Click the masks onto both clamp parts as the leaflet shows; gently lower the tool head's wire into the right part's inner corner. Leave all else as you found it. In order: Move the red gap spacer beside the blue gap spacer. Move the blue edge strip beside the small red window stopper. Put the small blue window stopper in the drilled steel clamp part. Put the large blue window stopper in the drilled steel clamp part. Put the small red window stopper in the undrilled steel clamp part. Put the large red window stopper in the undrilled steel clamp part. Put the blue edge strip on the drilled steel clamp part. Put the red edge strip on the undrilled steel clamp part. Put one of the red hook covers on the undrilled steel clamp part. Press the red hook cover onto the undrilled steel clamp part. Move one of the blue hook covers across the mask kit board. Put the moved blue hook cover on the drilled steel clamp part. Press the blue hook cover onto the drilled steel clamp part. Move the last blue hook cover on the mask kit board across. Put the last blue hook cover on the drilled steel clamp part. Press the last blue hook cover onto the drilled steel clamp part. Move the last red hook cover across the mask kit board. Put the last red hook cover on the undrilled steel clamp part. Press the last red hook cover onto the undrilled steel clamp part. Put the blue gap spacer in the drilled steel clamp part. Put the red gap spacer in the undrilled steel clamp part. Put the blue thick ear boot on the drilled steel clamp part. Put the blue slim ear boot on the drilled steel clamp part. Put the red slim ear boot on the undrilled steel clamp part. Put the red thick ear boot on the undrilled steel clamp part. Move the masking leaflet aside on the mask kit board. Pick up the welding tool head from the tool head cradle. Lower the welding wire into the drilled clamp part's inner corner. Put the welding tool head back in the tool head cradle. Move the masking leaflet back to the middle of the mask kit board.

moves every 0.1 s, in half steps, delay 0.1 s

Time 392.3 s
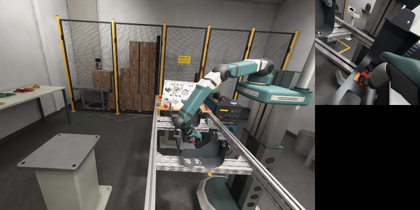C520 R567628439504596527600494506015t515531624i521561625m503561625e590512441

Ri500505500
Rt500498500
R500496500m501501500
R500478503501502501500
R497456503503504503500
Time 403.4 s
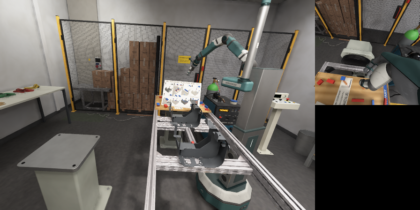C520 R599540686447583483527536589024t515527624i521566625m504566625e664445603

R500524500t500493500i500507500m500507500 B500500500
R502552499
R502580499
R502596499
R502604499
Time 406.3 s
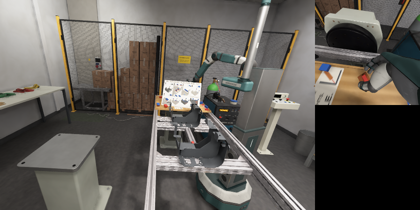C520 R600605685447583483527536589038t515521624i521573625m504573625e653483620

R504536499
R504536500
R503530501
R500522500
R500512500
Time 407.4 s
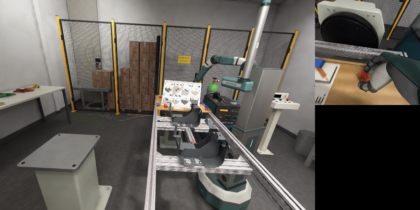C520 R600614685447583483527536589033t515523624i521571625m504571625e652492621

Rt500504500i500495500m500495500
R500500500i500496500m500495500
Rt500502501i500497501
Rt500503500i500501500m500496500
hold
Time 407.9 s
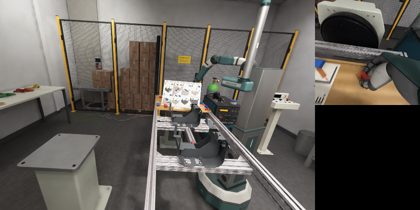C520 R600614685447583483527536589023t516528624i521566626m504566625e652492621

Rt500506498i500495498m500498499
Rt501512496i499490497m500498498
Rt500508498i499492498m500499499
R500502500504494499500t500504499i500496500
R497502499509486496500t500504499i500496500m500498500
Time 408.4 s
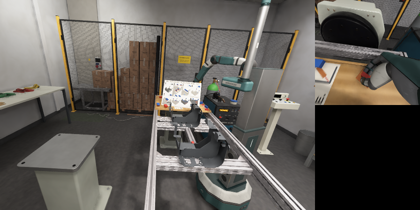C520 R600615685447583483527536589014t516534623i521562624m504563624e652492621

R497502499516480496500t501507498i500495499
R497502497519474494500t501509497i500494498m500498499
R497502497521474494500t501510497i500493498m500498499
R497500497524474495500t501512497i500492498m500497499
R499500496526476496500t501512496i499492497
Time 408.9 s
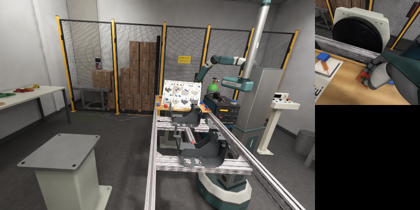C520 R600615685455588486508519598011t516535622i521561625m504561624e652492621

R499500496527478498500t500512497i499489497m500495499
R497500497521478494500t500510497
R497500497516476487500t500508498i500490497
R495502498510476483500t500505499i500493498m500498499
R495502498506476478500t499502500i500495499m500499500
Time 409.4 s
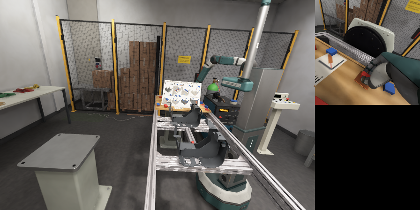C520 R600615684464593495487500599009t516536623i521561625m504560624e651492621

R496500500504474477500t499500500i500497499m500501500
R496500500504472477500t498499500i500498499
R496502500504472477500t498499500i500499499
R496500500504474479500t499499500i500501500m500501501
R496500500504476483500t499499500m500501501
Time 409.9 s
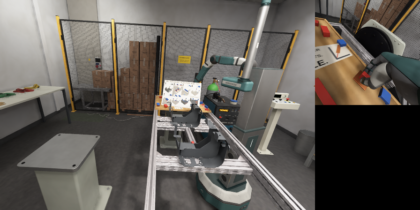C520 R600615684486599493463502593013t515533624i521561625m504561624e650492620

R498498501503482486500t500501500i500499500
R500498500499498498500
R501498502497514510500
R503498501498520516500m500499500
R504498499498522516500t500501500
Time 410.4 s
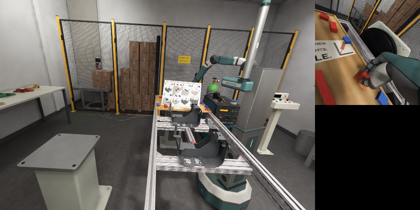C520 R599615684488599493460502591014t515532624i521561625m504561625e650492620

R504498499498522516500
R503498501498520516500t501500500
R503498501497512510500
R502500499499504503500
Ri500501500m500501500
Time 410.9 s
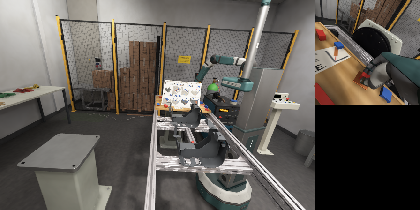C520 R600614684475597493474500597013t515533624i521561625m504561625e651491620

hold
Rt500501500i500499500m500499500
Rt500507498i500495499m500497499
Rt501513496i499490498m500495498
Rt501517494i499488496m500494497
R500496500
R500472500t502517494m500494498
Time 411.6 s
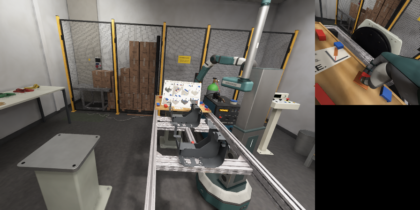C520 R600614684475597493474500597009t515535623i521559625m504560625e651491620

R504446500501496497500
R527434502500484483500
R551436503498472468500
R560446504496464463500
R564456504493460462500
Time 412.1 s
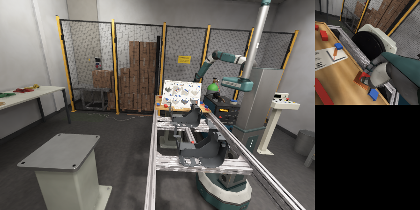C520 R606602684488599491464504593009t515535623i521559625m504559625e654479619

R565462502491458462500
R567462501490456463500
R566464499489454466500
R566464497487454468500
R564464494486454471500
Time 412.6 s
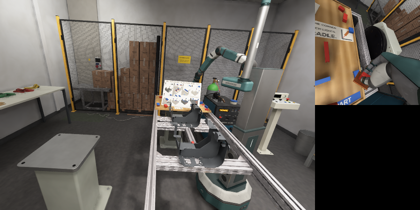C520 R626591684529595488434529569009t515535623i521559625m504559625e662468619

R564464492483452474500
R565464491481452475500
R565464489480450478500
R564464487480450482500
R562464484479450485500
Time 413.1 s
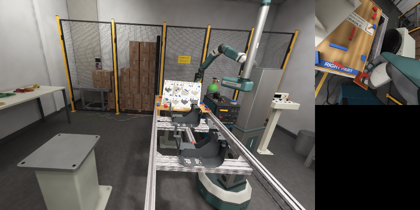C520 R644581682553584493420553530009t515535623i521559625m504559625e668463619

R564464481475450486500
R564464481474450489500
R563464479474450493500
R562462477473450496500
R559462474471452498500
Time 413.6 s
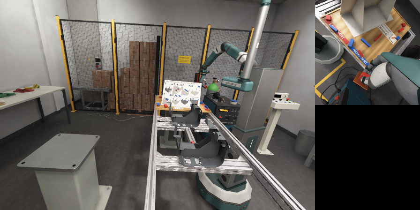C520 R659572677562579502423561485009t515535623i521559625m504559625e673459619

R556462473470452501500
R556460473470452506500
R555460471469454508500
R555460470468456511500
R555462470469456514500
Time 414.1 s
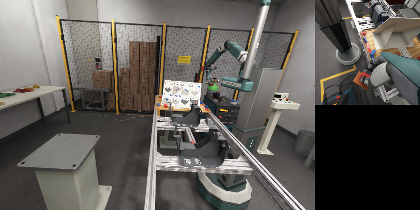C520 R677561670555583508441546434009t515535623i521559625m504559625e681453618

R552460468468458517500
R551460467467458520500
R549460467468462523500
R546462469469466525500
R539468474473472524500
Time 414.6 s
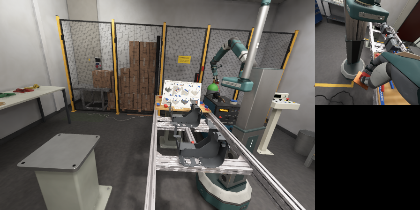C520 R690551661536593502465515407009t515535623i521559625m504559625e690448616

R529476480480480519500
R514488488489490511500
hold
hold
R498498501t501516495i500489496
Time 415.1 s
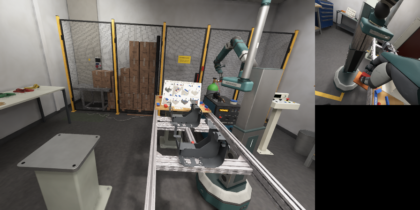C520 R695547657525597494476500403009t515535623i521559625m504559625e692447615

hold
B499500503
B498500509
B496500517
B495500524
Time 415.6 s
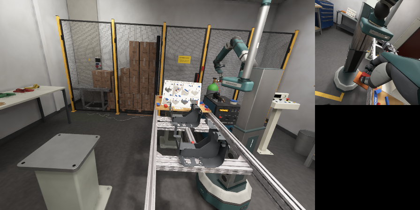C520 R694547657525597494478500402009t515535624i521559625m504559625e691448614

R497500499 B493500531
R497500499500498500500 B492500537
B491500543
B489500548
B488499554
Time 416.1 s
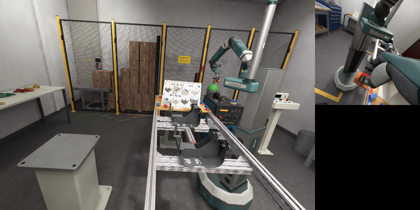C520 R679547650526597498492500400009t515535624i521559625m504559625e681448608

B487499560
R500498498 B486499564
B484499568
B483499572
B483499576
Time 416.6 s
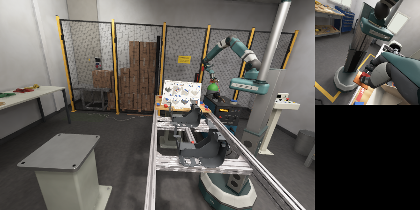C520 R656547634525597504515500401009t515535624i521559625m504559625e668448593

B482499579
B482499581
R500500500 B481498583
B481498584
B481498585
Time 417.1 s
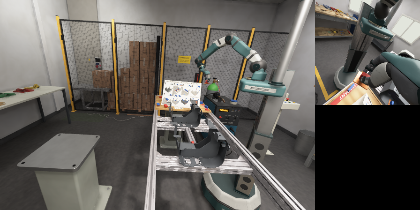C520 R634547607523597512544500410009t515535624i521559625m504559625e657448571

B481498585
B481498585
B481498583
B481498582
B482498579
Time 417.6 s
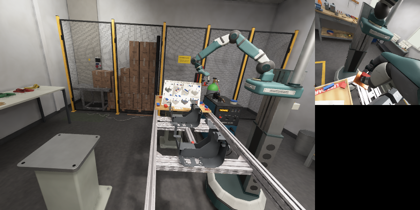C520 R621547576519597518568500427009t515535624i521559625m504559625e654448550

B483498577
B483498575
B484499571
R501498501 B485499567
B486499563
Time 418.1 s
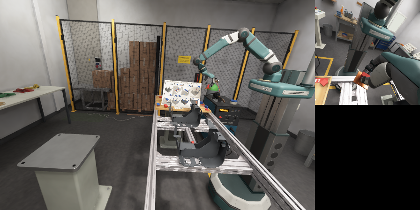C520 R618547540512597523587500451009t515535624i521559625m504559625e658448524

B487499559
B489499553
B490499547
R499500503 B491499541
B492499535
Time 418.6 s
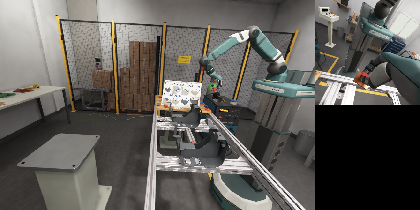C520 R621547518508597525595500468009t515535624i521559625m504559625e663448512

B493499529
B495499522
R499498503 B497499516
B499499509
R499500503500500500500 B502499504
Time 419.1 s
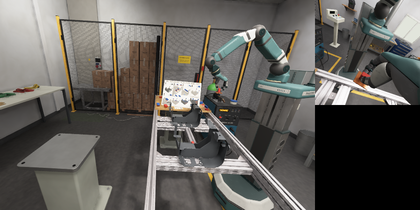C520 R625547508506597525598500478009t515535624i521559625m504559625e667448505

B509499504
B519499507
B530500513
B539500520
B548501522
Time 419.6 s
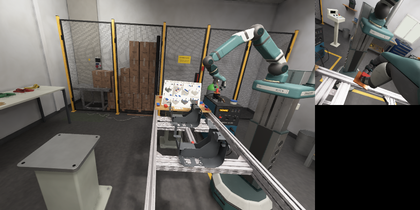C520 R616547503505597525598500479009t515535624i521559625m504559625e656448499

B555501524
Rt502516494i499488496m501495498 B561502525
B566502526
B568502526
B568503525
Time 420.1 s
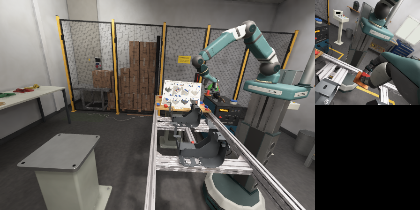C520 R588547480503597525599500487009t515535624i521559625m504560625e627448479

R502498499 B567503524
B563502521
B559502518
B552502517
R503498504 B545502513
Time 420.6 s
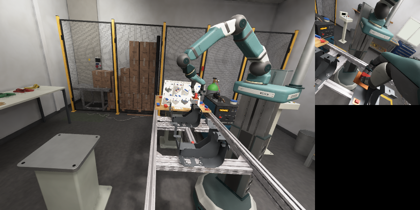C520 R561547454501597526600500495009t515535624i521559625m505560625e601448456

B536502509
B525501505
R503498504500500500500 B514501502
hold
hold
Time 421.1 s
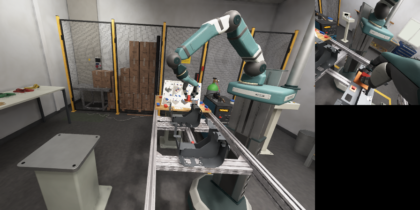C520 R549547442501597526600500498009t515535624i521559625m505560625e591448448

hold
hold
hold
R500524498
R504552497
